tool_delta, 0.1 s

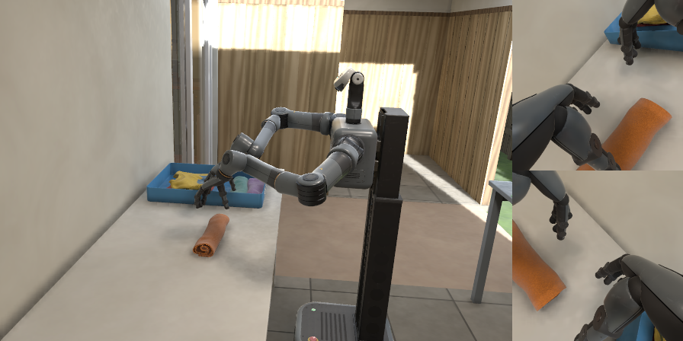R -133 663 1818, 6 100 -1, -99 6 -15, 93, tips 17 -8 123, 29 101 125, 6 102 125, -17 101 121. L -148 668 1651, 7 100 -1, 92 -6 -38, 93, tips 17 8 123, 29 -102 125, 6 -102 125, -18 -102 121. Base. Camera 1605, 1 30 95, 100 -3 0

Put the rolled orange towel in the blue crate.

R544511507498500500499t500500500i500499500m500500500r500501500 L457515505502500500501t500500500i500500500m500500500r500501500
